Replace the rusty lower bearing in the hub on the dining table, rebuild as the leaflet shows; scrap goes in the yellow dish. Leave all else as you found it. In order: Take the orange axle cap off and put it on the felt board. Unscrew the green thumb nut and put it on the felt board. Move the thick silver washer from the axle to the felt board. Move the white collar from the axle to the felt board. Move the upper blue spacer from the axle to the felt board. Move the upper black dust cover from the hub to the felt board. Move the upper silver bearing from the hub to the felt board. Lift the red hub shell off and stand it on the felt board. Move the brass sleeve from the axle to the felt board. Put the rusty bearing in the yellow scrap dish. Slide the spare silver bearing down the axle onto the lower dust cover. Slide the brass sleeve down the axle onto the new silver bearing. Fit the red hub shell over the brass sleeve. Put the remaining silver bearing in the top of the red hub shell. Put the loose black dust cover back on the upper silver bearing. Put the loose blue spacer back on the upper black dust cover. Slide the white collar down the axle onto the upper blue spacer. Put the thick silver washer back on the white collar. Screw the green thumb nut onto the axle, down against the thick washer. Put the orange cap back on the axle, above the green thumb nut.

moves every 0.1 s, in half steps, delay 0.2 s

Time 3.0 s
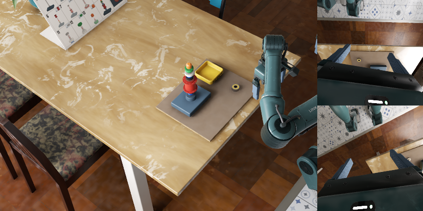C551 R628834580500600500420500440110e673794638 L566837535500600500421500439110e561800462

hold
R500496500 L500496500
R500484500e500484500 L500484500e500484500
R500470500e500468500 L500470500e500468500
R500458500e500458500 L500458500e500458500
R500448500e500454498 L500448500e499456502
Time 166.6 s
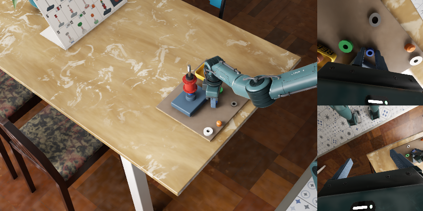C551 R628806580500600500420500440110e674765638 L521890566500600501475501403026e555804505

hold
L500498500
L500488500
L500474500
L500454500
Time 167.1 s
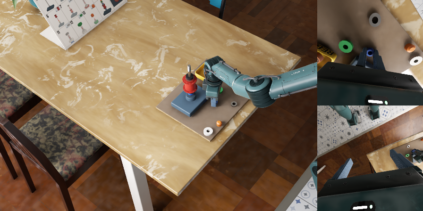C551 R628806580500600500420500440110e674765638 L521890566500600501475501403019e555804505

L500436500
L498420500
L496408501
L494404501
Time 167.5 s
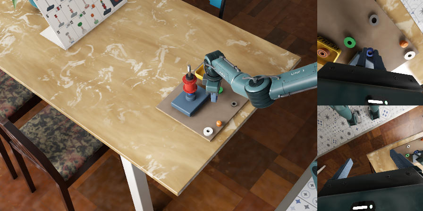C551 R628806580500600500420500440110e674765638 L521880566499600501475501403019e553800501

L492404502e491462488
L490404501e490462494
L486404503e492464500
L479408505
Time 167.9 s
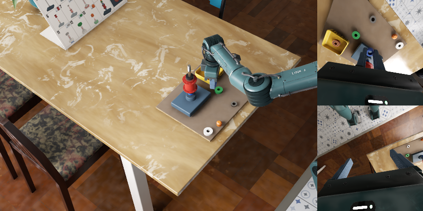C551 R628806580500600500420500440110e674765638 L520860566499600501475501403019e551792497

L468410506
L455418509
L443430512
L437452514
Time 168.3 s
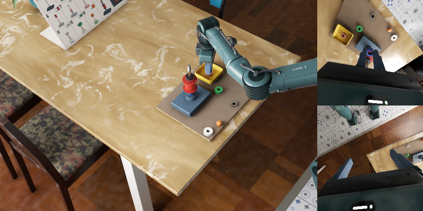C551 R628806580500600500420500440110e674765638 L515839567500600501475501403019e550785499

L437474514
L449492511
L467502506
L484504502
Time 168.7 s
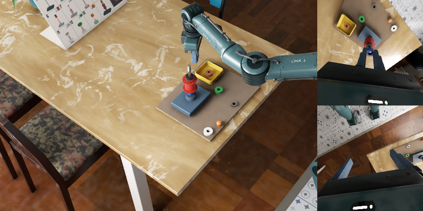C551 R628806580500600500420500440110e674765638 L502828569501600501475501403019e549781510

hold
hold
hold
hold
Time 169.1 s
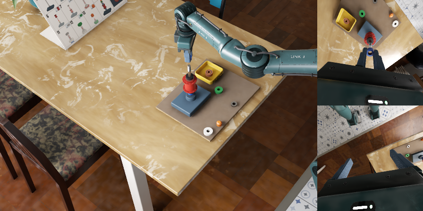C551 R628806580500600500420500440110e674765638 L498828570500600501475501403019e549780515

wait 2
L498516500
L498532500
L500534500
L500528500
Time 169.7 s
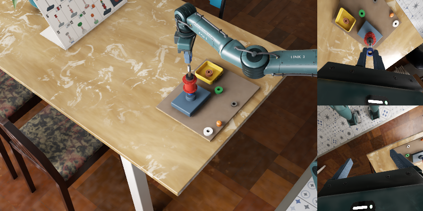C551 R628806580500600500420500440110e674765638 L498830570500600501475501403019e550781515

L500524500
L500528500
L500542500
L500556500
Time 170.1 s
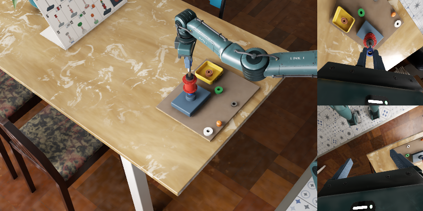C551 R628806580500600500420500440110e674765638 L498837570500600501475501403019e550784515

L500558500
L500550500
L500532500
L500514500
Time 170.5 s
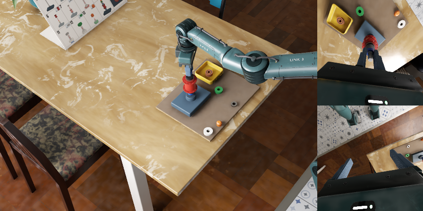C551 R628806580500600500420500440110e674765638 L498848570500600501475501403019e551788516

L500504500
hold
hold
L500504500500500500535
hold
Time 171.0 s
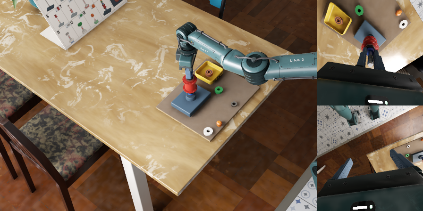C551 R628806580500600500420500440110e674765638 L498851570500600501475501403019e551790517

hold
hold
hold
hold
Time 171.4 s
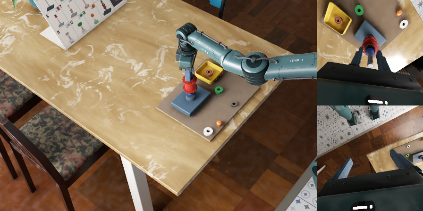C551 R628806580500600500420500440110e674765638 L498851570500600501475501403044e551790516

hold
hold
L509494496e494492485
L526486489
L544484470
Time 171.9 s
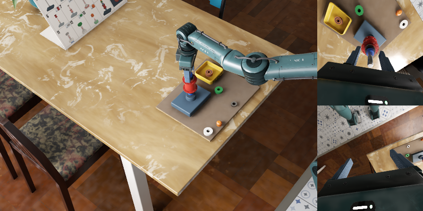C551 R628806580500600500420500440110e674765638 L498851570500600501475501403054e551790516

L557490448
L554506428
L543524417
L528542415
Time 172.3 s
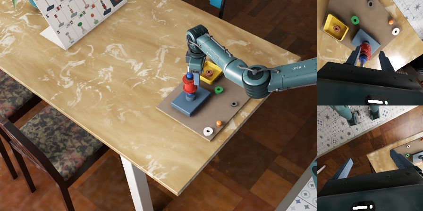C551 R628806580500600500420500440110e674765638 L508849562499600501475501403054e550789502

L516558417
L506570426
L500578434
L498584443
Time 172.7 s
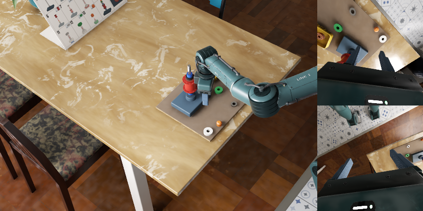C551 R628806580500600500420500440110e674765638 L513859544499600501475501403054e553788483

L496588452
L495580464e501516506
L497564478
L498542490
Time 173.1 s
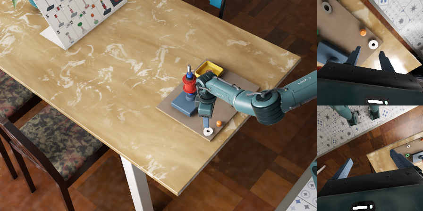C551 R628806580500600500420500440110e674765638 L512877532499600501475501403054e555791478

L501524496
L500510500
hold
hold
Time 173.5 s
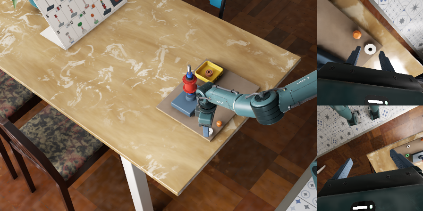C551 R628806580500600500420500440110e674765638 L512886531499600501475501403054e555794480

hold
L500512500
L500524500
L502522500
L500512500
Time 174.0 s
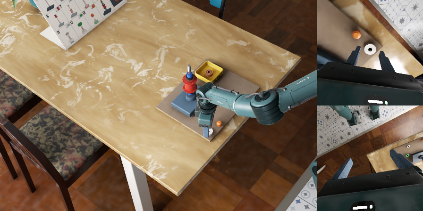C551 R628806580500600500420500440110e674765638 L512887530499600501475501403054e555794480

hold
hold
hold
L500500500500500500460
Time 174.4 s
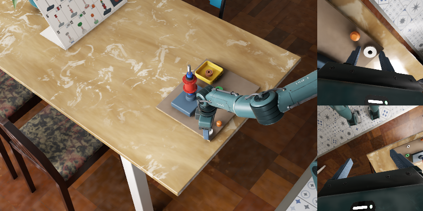C551 R628806580500600500420500440110e674765638 L512890530499600501475501403054e555796482

L500500500500500500460
L500500500500500500460
L500500500500500500460
L500500500500500500467
hold
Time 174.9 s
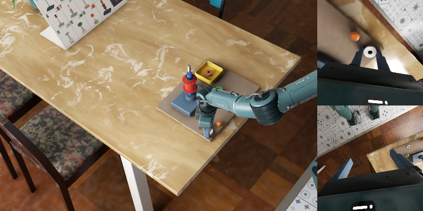C551 R628806580500600500420500440110e674765638 L512890530499600501475501403033e555796482

L500492500
L500480500
L500460500
L500440500
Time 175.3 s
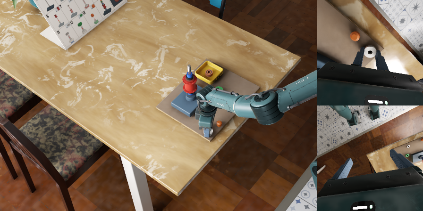C551 R628806580500600500420500440110e674765638 L512889530499600501475501403032e555796481

L499420502
L497406505
L498398509
L497394511
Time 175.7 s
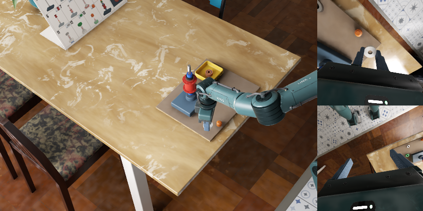C551 R628806580500600500420500440110e674765638 L512877531499600501475501403032e555790477

L496396516
L493398520
L489400530
L486404541
